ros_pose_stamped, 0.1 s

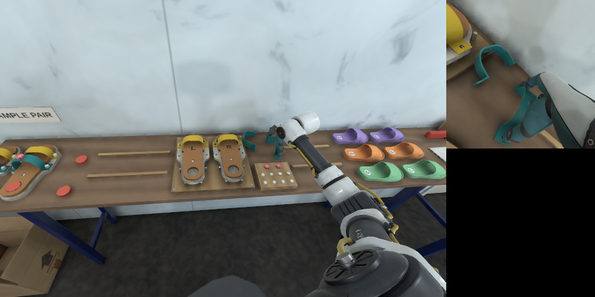R 511 -564 15, 0 0 -100, 96 -27 0, 95, tips 15 -9 123, 23 99 126, 7 103 125, -10 40 66, -22 39 60. Base. Head -30 40. Camera 112 -48 583, 60 -38 -71, -49 -87 4
pose: {position: {x: 0.5114, y: -0.5643, z: 0.0153}, orientation: {x: 0.796, y: 0.605, z: 0.002, w: 0.001}}
gripper: {position: 0.0953}
thumb: {thumb_x: 0.0151, thumb_y: -0.0091, thumb_z: 0.1234}
index: {index_x: 0.0229, index_y: 0.0991, index_z: 0.1263}
middle: {middle_x: 0.0067, middle_y: 0.1034, middle_z: 0.1248}
ring: {ring_x: -0.0096, ring_y: 0.0399, ring_z: 0.0662}
little: {little_x: -0.0217, little_y: 0.0392, little_z: 0.0598}
base: {forward: 0.0000, left: 0.0000, turn_left: 0.000}
head: {pan: -0.518, tilt: 0.698}

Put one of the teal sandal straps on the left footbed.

pose: {position: {x: 0.5115, y: -0.5642, z: 0.0154}, orientation: {x: 0.796, y: 0.605, z: 0.001, w: 0.001}}
gripper: {position: 0.0706}
thumb: {thumb_x: 0.0151, thumb_y: 0.0069, thumb_z: 0.1244}
index: {index_x: 0.0238, index_y: 0.0918, index_z: 0.1251}
middle: {middle_x: 0.0067, middle_y: 0.0904, middle_z: 0.1248}
ring: {ring_x: -0.0096, ring_y: 0.0399, ring_z: 0.0663}
little: {little_x: -0.0215, little_y: 0.0392, little_z: 0.0599}
base: {forward: -0.0001, left: -0.0001, turn_left: -0.001}
head: {pan: -0.515, tilt: 0.699}
